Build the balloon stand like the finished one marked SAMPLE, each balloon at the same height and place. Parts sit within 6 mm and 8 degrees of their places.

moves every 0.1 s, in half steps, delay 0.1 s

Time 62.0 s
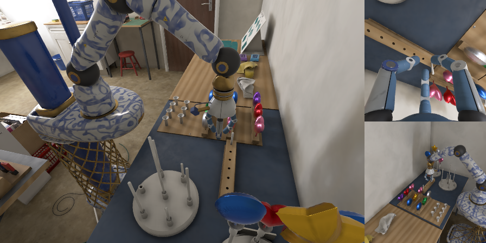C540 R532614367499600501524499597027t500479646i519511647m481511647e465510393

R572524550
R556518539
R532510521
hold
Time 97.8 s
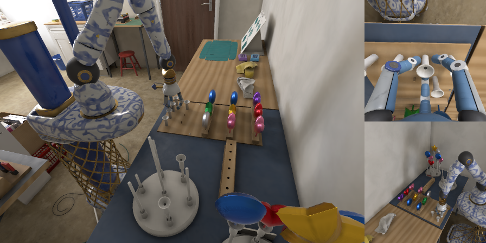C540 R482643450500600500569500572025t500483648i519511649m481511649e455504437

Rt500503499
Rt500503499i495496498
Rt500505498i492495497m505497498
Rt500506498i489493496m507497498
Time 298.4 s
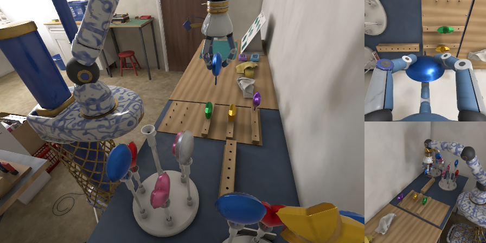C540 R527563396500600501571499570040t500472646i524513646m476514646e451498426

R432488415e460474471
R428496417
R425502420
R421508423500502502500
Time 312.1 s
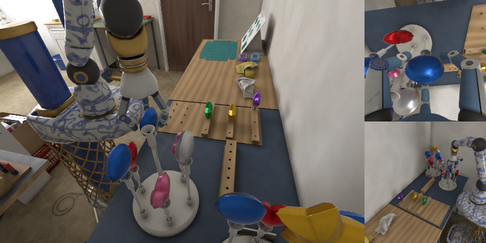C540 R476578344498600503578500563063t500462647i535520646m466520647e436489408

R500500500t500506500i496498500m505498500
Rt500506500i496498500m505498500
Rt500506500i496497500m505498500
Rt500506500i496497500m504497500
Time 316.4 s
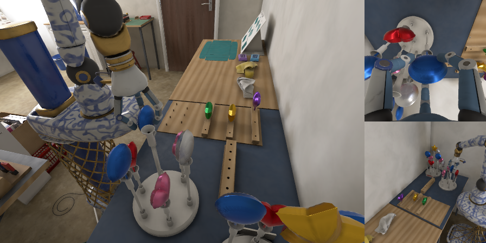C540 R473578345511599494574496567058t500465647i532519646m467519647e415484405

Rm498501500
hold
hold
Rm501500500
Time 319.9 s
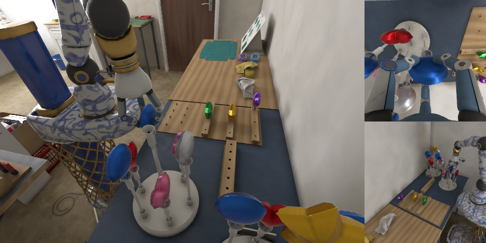C540 R474578345506600503572494569036t500478646i523514645m475515646e428486407

Rt500501500
R500500500t500501500m502498499
Rt500500499
hold
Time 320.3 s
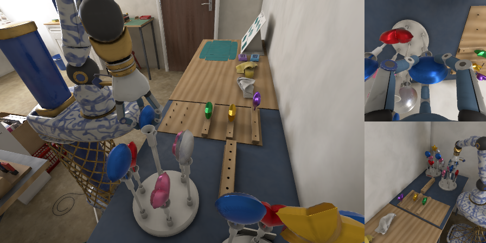C540 R474578345508600505572490568038t500477647i525515646m475515646e429487406

hold
R500498500498500502500t500501500m502499500
R500496500494500503500i501500500
hold
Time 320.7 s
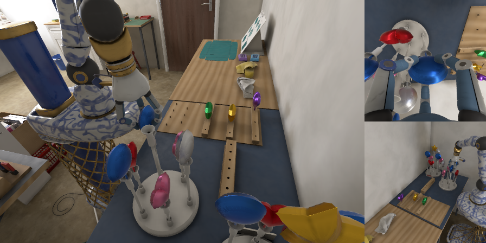C540 R473578345508600505572491568039t500476646i525515646m474515646e429487407

hold
hold
hold
Rm501499500
Rt500499500m499500500
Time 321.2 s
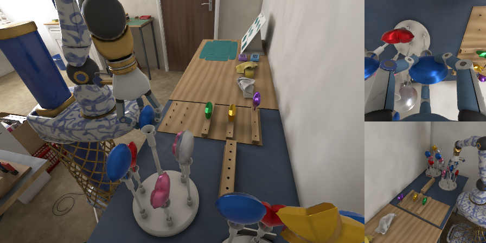C540 R473578345507600503572493569039t500476646i526515647m474515647e428486407

Ri501501500
Rt500498500i502501500m499501500
hold
hold
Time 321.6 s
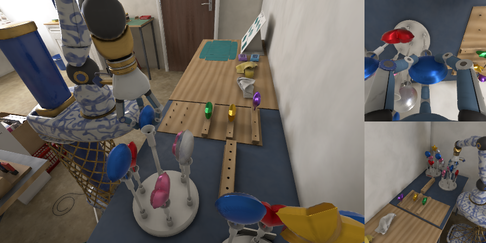C540 R473578345507600503572493569042t500475646i527515647m473516647e428486407

Rt500498500i499500500
Rt500497500i498499500m501499500
Rm502498499
Ri498499500
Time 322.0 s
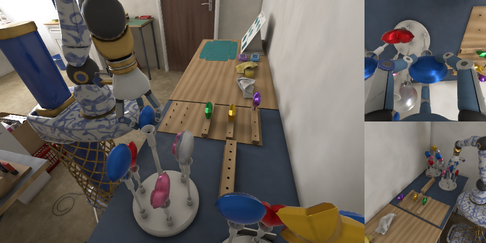C540 R473578345507600503572493569044t500473646i527515647m473516647e428486407

hold
hold
Rt500499500i499500500m501500500
Rt500493500i505503500m495503500
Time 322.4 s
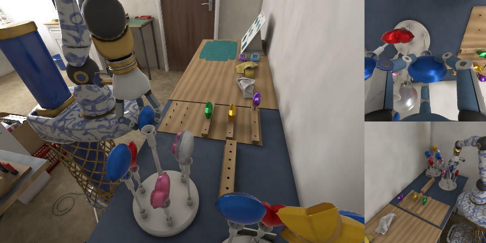C540 R473578345507600503572493569043t500471647i526515647m474515647e428486407

Rt500488500i511507500m489507500
Rt500487500i513508500m487508500
Rt500491500i509505500m491505500
Ri504502500m496502500
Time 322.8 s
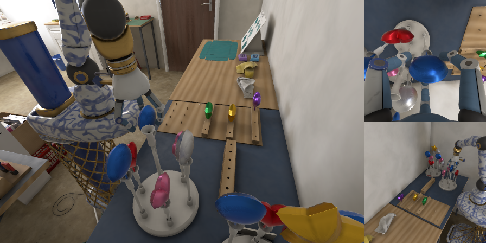C540 R473578345507600503572493569067t500459647i536521647m464521647e428486407

hold
hold
hold
hold
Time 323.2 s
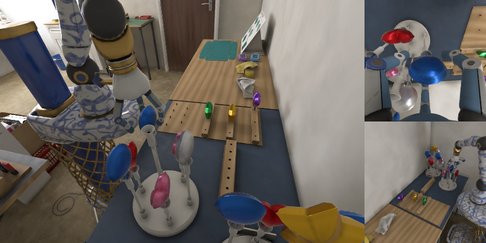C540 R473578345507600503572493569072t500456647i538522647m462522647e428486407

hold
hold
hold
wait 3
R498478500t500499500m499501500
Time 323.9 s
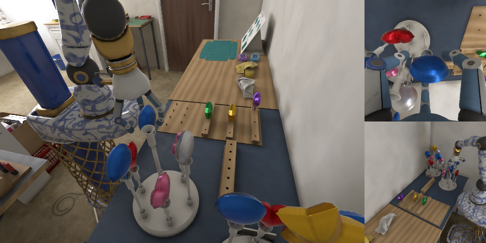C540 R473578345507600503572493569072t500456647i538522647m462522647e428486407

R498456500
R498446500
R500444500t500499500
R510440508
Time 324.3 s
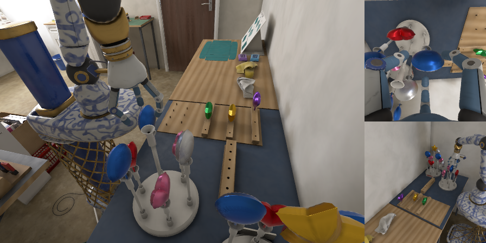C540 R473569345507600503572493569073t500456647i538522647m461522647e423485406

R522440520500500502500
R544454541500498502500
R566474559500498502500
R576504570e535504524
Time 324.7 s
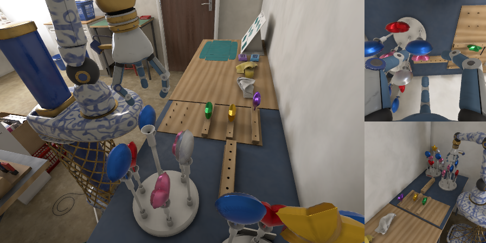C540 R480558351506600502572494569073t500455647i538522647m461523647e419485406

R576528572e546508532
R574546570500498502500
R571552568
R571558566500498500500
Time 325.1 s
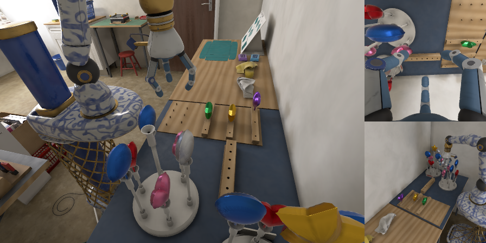C540 R495565365504600502571496570073t500455647i538522647m461523647e428486412

R569560567500498500500
R567562565
R567562565498498500500
R567562565
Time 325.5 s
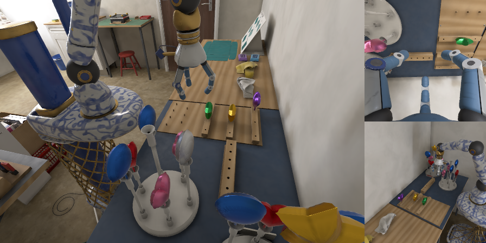C540 R510578379503600502571497570073t500455647i538522647m461523647e440491419

R567562565500498500500e560540538
R566562563
R566562563500498500500
R566562563
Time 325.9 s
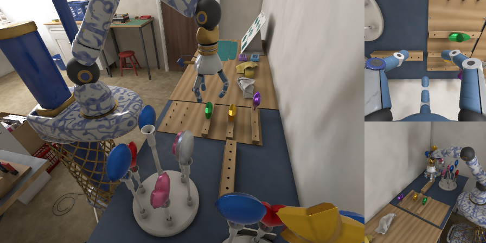C540 R524591393502600501570498571073t500455647i538522647m461523647e453499427

R568562563500498500500
R570562562
R571560564500500500500e554566527
R571558564e551572525
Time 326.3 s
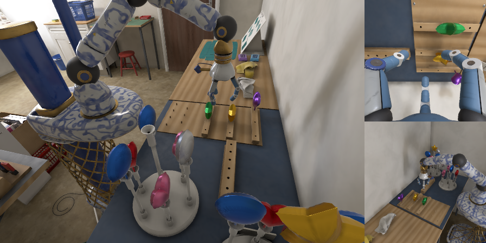C540 R538604406500600500570500572073t500455647i538522647m461523647e465511433

R570558560500498500500
R560548550
R548536540
R527520524
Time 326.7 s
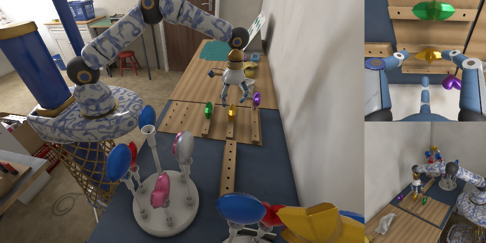C540 R549615417499600500569501572073t500455647i538522647m461523647e475526436

R510506508
R502498498500500498500
hold
R500502500t500503500i497499500m502499500
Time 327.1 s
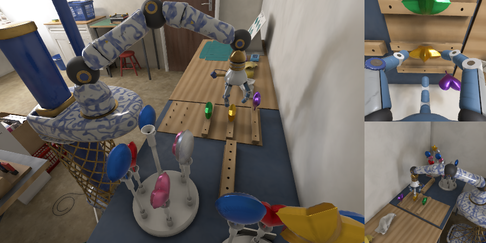C540 R553618420500600500569500572073t500455647i538522647m461523647e477530437

R500516500t500505500i495497500m504497500
R498532498t500505500
R500542498t500505500i495497500m504497500
R498544498t500505500i495497500m505498500
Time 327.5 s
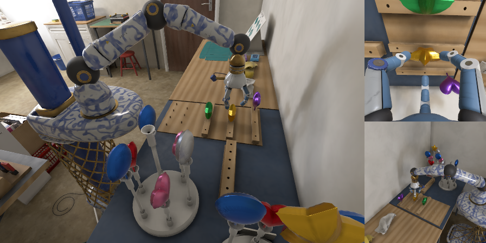C540 R553621420500600500569500572066t500459647i535520647m464521647e478531437

R500544498t500505500i495497500m505498500
R498544498t500505500i495497500m505498500
R500542500t500505500i495497500m505497500
R498538500t500505500i495497500m504497500e507522507
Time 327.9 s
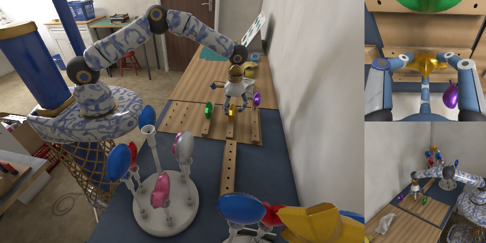C540 R553632420500600500569500572052t500466647i529516647m469518647e480535437

R500522500t500505500i495497500m504497500
R498508500t500505500i495497500m504497500
Rt500505500i495497500m505497500
Rt500505500i495497500m505498500
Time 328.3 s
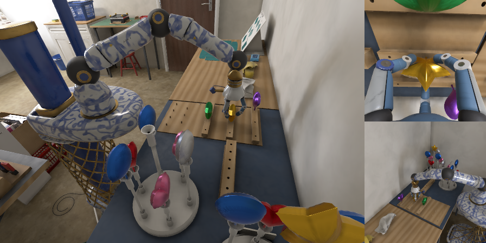C540 R552636420500600500569500572040t500472647i523513647m474515647e481538438

Rt500505500i499500500m501500500
Rt500502499i496498498m504498498
Rt500504498i491495496m509495496
Rt500506497i488493494m512492495
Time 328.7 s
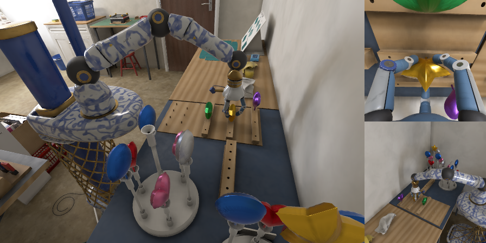C540 R552636420500600500569500572036t500475647i522512647m475515647e481538438

Ri489495496m511493496
Ri489496496
hold
Rm510495496
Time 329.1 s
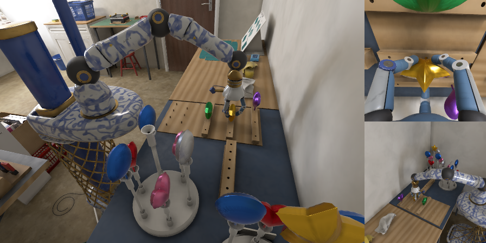C540 R552636420500600500569500572033t500476646i520511646m476513646e481538438

hold
hold
R500482500t500504499i492498498m508496498
R500464500t500503499i493499498m506497498
R500448498t500502499i494499498m505497498
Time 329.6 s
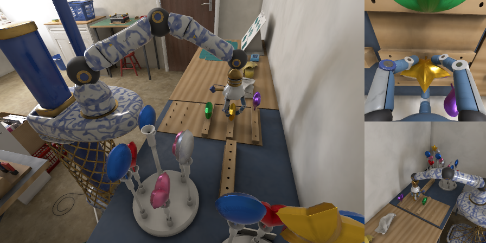C540 R552635420500600500569500572033t500476646i520511646m477513646e480537437

R497438496t500501499i495499498m505498498
R492418491t500501500i496499499
R489400486t500501500m504498499
R482392479t500501500i497499499e472448493
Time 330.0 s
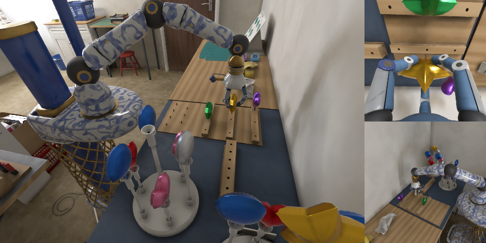C540 R552619419500600500569500572034t500476646i520512646m476513646e477530437

R477396474500502502500m504499499e470450493
R472398469e469450487
R468400459t500501500
R465404452498502500500i496500499
